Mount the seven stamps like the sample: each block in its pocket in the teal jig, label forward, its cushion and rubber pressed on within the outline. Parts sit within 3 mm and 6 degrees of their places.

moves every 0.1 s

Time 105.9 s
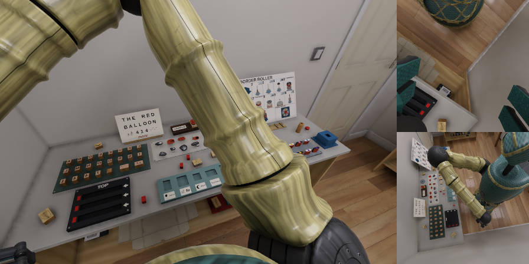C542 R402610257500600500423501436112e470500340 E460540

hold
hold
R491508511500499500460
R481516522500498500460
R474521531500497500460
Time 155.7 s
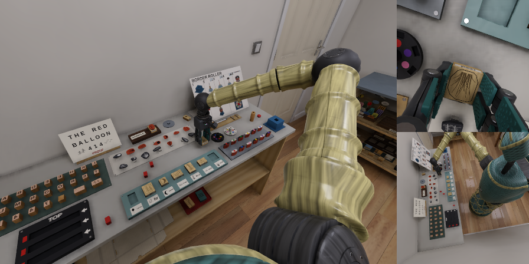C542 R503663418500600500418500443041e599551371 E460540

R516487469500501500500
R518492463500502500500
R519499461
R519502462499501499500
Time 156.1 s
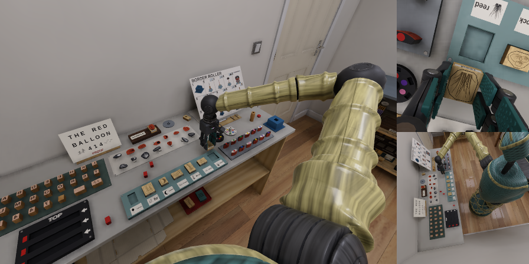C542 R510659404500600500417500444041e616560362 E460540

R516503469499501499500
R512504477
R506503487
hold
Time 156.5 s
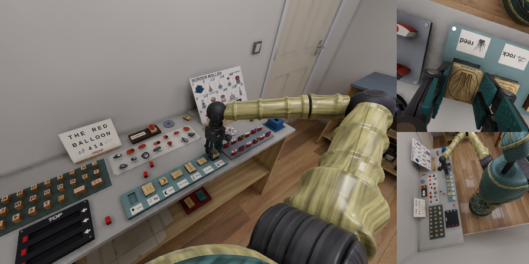C542 R515661393500600500416500445041e625576355 E460540

hold
hold
R500507500
R500514500
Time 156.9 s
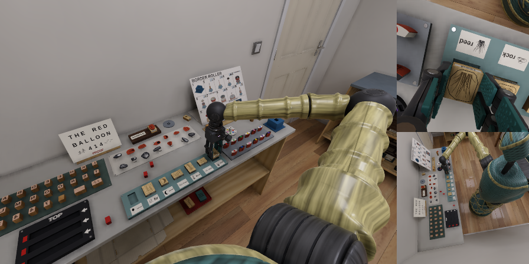C542 R515662394501600499416500445041e625574356 E460540

R499513500
R499509499
R500506499
R500506499
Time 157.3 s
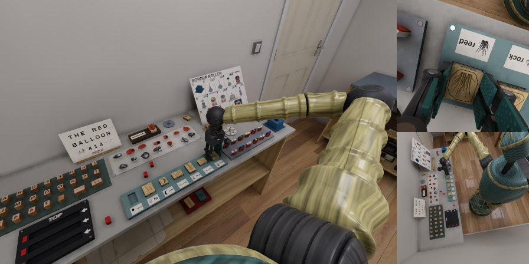C542 R515667394501600500416500445041e623572357 E460540

hold
hold
R500499500
hold
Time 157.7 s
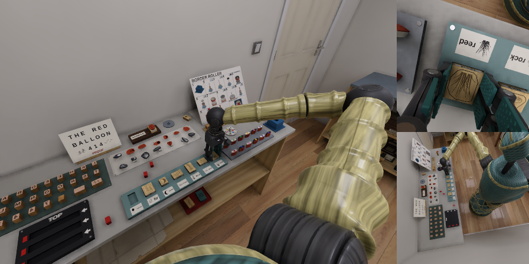C542 R515667394500600500416500445041e623572357 E460540

hold
hold
R499500499500500500510
R499500499500500500509
hold
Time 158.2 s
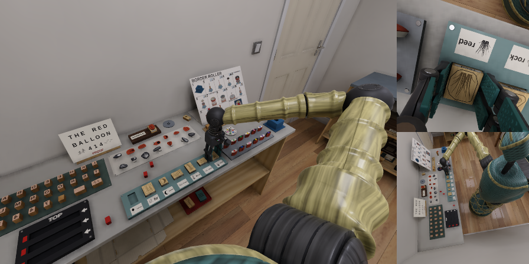C542 R515668394500600499416500445051e623571357 E460540

R500499500
hold
R500493500
R499486500
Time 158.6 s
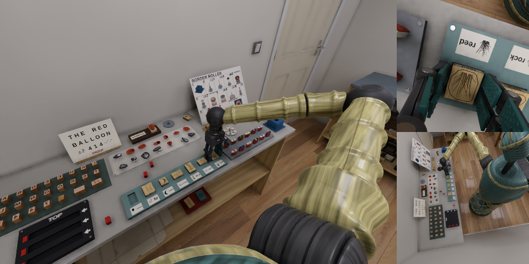C542 R515666394501600499416500445050e624572357 E460540

R495480507501504500500
R490478518501509499532
R484484529501513499500
R479492537501517499500
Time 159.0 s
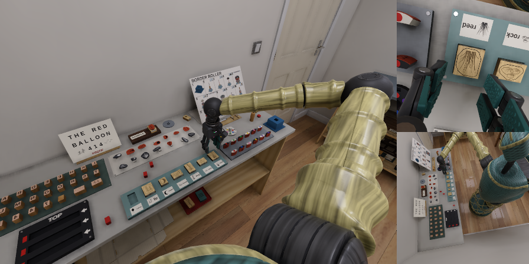C542 R511659401501600501410501456064e617561361 E460540

R477496541501519499500
R478497541501519499500
R479497541502519500500
R479497542503519500500
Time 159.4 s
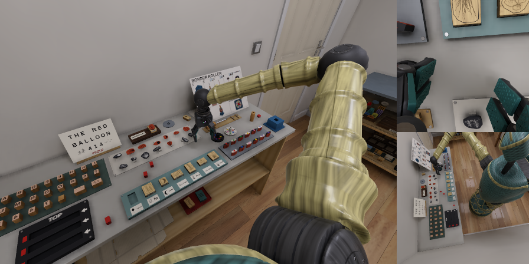C542 R502657419503600501402503483082e597547371 E460540

R479497542503519500500
R478497541502518500500
R479497541502518500500
R479498542503519500500
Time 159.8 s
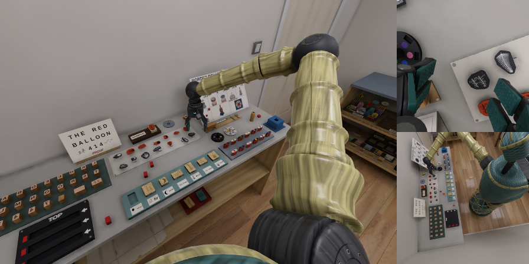C542 R493656438505600503401504511082e580542378 E460540

R478498542503519500500
R479499541503519500500
R479498542503519500500
R480497542503519500500
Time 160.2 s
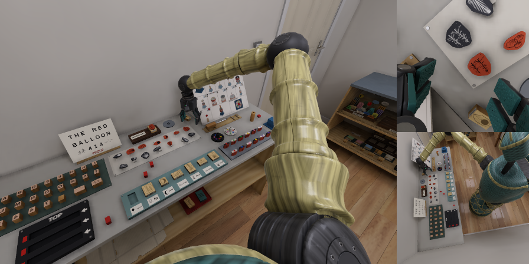C542 R484656456506600504408504539082e561543384 E460540

R479495542503518501500
R480495541503518501500
R483495534503516500500
R487497525503512500500
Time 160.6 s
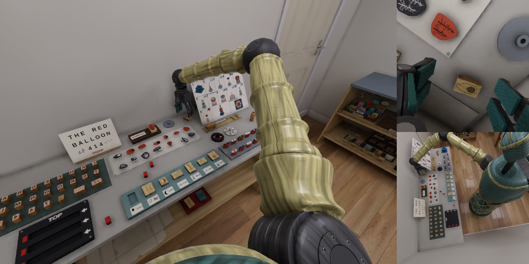C542 R475654473507600506422502562082e544548388 E460540

R493497514502506500500
hold
R501499500501500500500
hold
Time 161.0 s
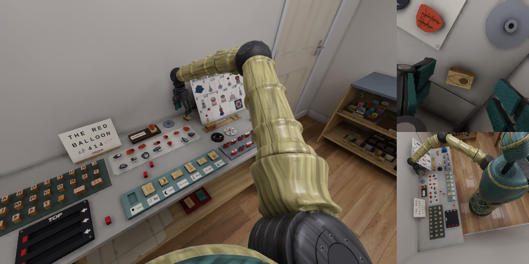C542 R473654477507599507425501566082e540549388 E460540

hold
hold
hold
R501499500
hold
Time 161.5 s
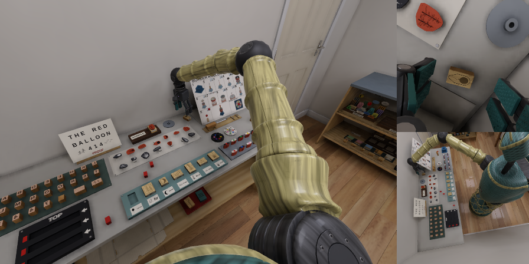C542 R473654477507599507425501566082e541549388 E460540

R500499499
hold
hold
R501523501500500500478
R503544502
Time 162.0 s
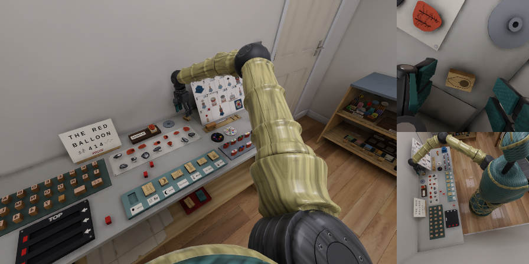C542 R474660478507599507425501566071e540551390 E460540

R503540503
R501520502e495509502
Re497501500
R500498498
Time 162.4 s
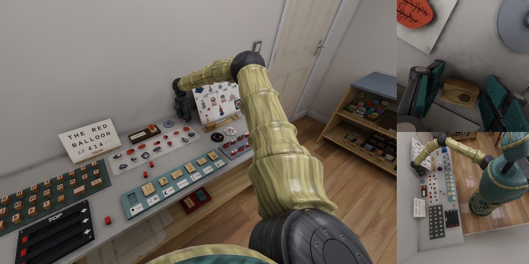C542 R474668478507599507425501566060e537557390 E460540

R500499499
hold
R500500500500500500480
hold
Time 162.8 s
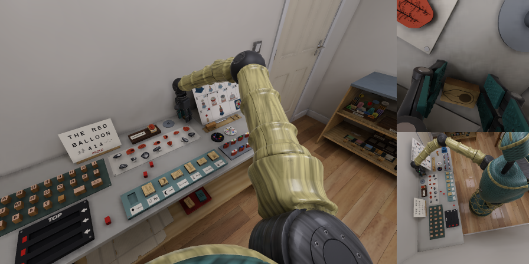C542 R474669478507599507425501566049e538557390 E460540

hold
hold
R500495500
R500486499
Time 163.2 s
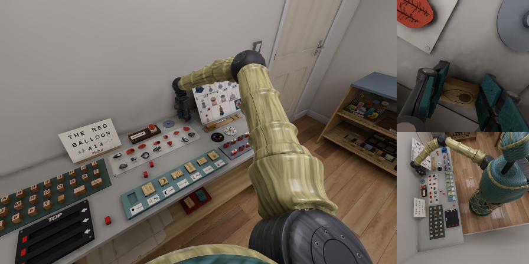C542 R474667478507599507425501566049e538557390 E460540

R500475499
R500466499
R497467492
R492476479500501500500
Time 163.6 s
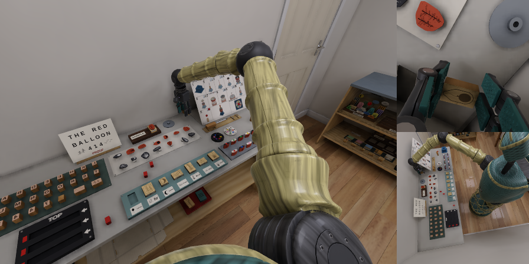C542 R474655476507599507425500566049e541550388 E460540

R487486465500502500500e508475493
R484493454499502500500
R482498449499503500500
R482501447499503500500
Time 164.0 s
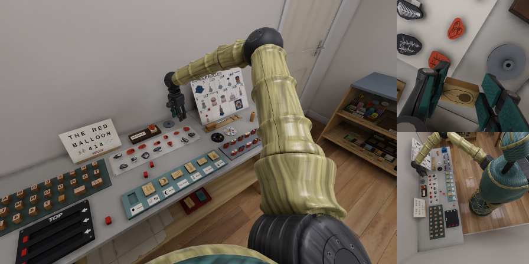C542 R467653456507599507428500569049e545540385 E460540

R482505448499503500500
R482510449499503500500
R482512449e489486495
R482509449499503500500e487484494
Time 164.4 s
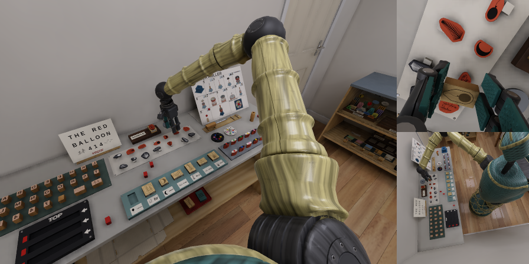C542 R459657434508599507430500572049e543533383 E460540

R481504448500503500500e488485494
R482502448500503500500
R482502448499503500500
R481502448499503500500
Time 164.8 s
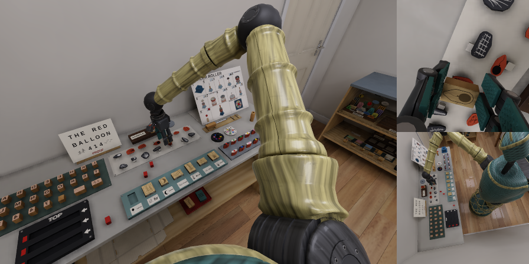C542 R451658411508599507434500575049e537526380 E460540

R482501448499503500500
R482500447499503500500
R482499448e474484491
R481500449500502500500e471484490
